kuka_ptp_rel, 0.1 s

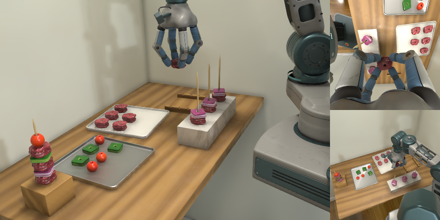R joints 45 -85 8 92 1 80 67, 457 117 224, 1 0 -100, 88 -47 1, 36, tips 0 -28 157, 29 0 158, 0 27 157, -29 0 158. Torso joints 511. Base. Camera -252 828 507, 68 -62 -40, -69 -72 -5

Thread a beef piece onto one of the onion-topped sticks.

PTP_REL {A1 0.09, A2 -1.91, A3 -2.93, A4 1.38, A5 -0.01, A6 1.56, A7 1.83}
GRIP(20.9)
